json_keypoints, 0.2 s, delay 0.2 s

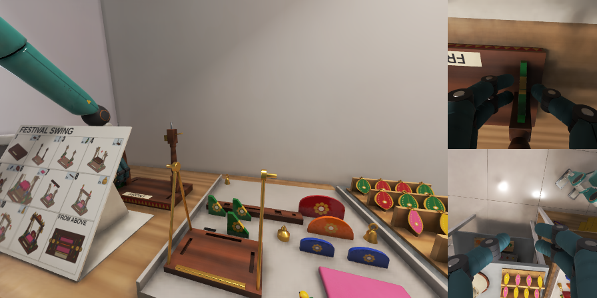R 363 -407 327, 1 1 -100, -65 76 0, 29, tips 0 -24 145, 12 23 146, -12 23 147. L 252 719 61, 13 5 -99, -50 87 -2, 20, tips 0 19 145, 12 -18 147, -12 -18 146. Base. Head 46 11. Camera 173 67 284, 68 70 -20, 72 -70 0
{"right": {"points": [361.6, -408.2, 447.3, 379.0, -425.6, 327.2, 347.0, -388.0, 327.3], "thumb": [0.0, -23.7, 145.3], "index": [11.5, 22.7, 146.3], "middle": [-11.5, 22.9, 146.7]}, "left": {"points": [236.6, 712.6, 180.0, 241.6, 736.2, 60.7, 261.7, 701.5, 61.4], "thumb": [0.0, 19.2, 145.2], "index": [11.5, -18.0, 146.6], "middle": [-11.5, -18.0, 146.4]}, "base": [0.0, 0.0, 0.000], "head": [0.798, 0.200]}

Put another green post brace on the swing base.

{"right": {"points": [361.1, -408.3, 447.4, 378.6, -425.8, 327.4, 346.4, -387.9, 327.5], "thumb": [0.0, -23.9, 145.6], "index": [11.5, 23.0, 146.4], "middle": [-11.5, 23.3, 146.8]}, "left": {"points": [235.1, 690.6, 224.1, 240.1, 714.5, 104.9, 260.3, 679.6, 105.6], "thumb": [0.0, 19.3, 145.2], "index": [11.5, -18.3, 146.5], "middle": [-11.5, -18.1, 146.4]}, "base": [-0.2, 0.2, 0.000], "head": [0.796, 0.200]}
